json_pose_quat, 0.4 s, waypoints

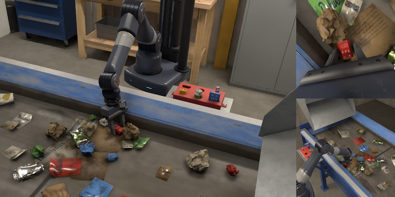R 579 193 18, 2 22 -97, 99 -12 0, 50. Camera 1481 904 914, -71 -45 -54, -56 83 5
{"arm": {"position": [0.579, 0.193, 0.018], "rotation": [0.076, -0.742, -0.661, -0.083], "gripper": 0.050}}

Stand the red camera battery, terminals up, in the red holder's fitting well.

{"arm": {"position": [0.579, 0.193, 0.019], "gripper": 0.002}}
